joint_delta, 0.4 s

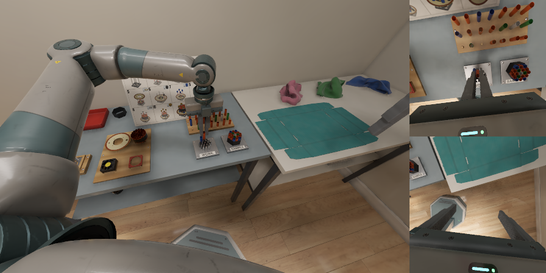R joints -9 126 18 115 125 -82 31, 447 -434 265, 0 0 -100, 0 -100 0, 128. L joints 99 30 -95 114 -84 86 -72, 526 93 80, -1 0 -100, 41 -91 0, 11. Torso joints 610. Base. Head 11 49. Camera 131 13 512, 64 12 -75, 19 -98 0

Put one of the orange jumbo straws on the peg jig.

L487500492502483492503515 B500500500
